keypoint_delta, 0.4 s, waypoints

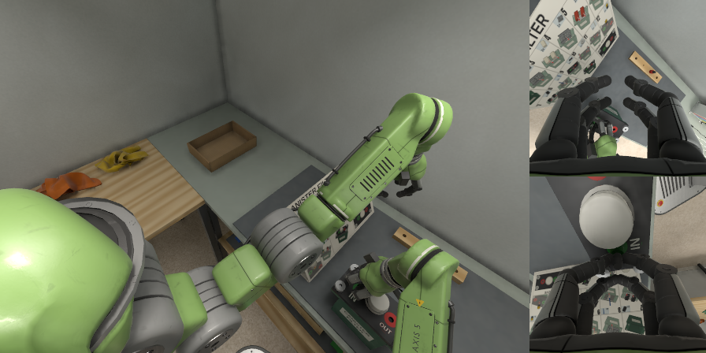R 254 661 221, -15 96 23, -85 -1 -52, 8, tips 18 -11 143, 18 13 143, -18 4 144, -18 -4 144. L 330 465 388, 28 94 20, 95 -24 -19, 18, tips 19 17 147, 18 -17 147, -18 -17 147, -18 17 146. Base. Camera 1638, 0 74 68, 100 0 0

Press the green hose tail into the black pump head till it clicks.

R501501502494500497507501505t500541467i500444448m500450444r500550444 L502502503503498498495500500t500500500i500500500m500500500r500499500 B500500500
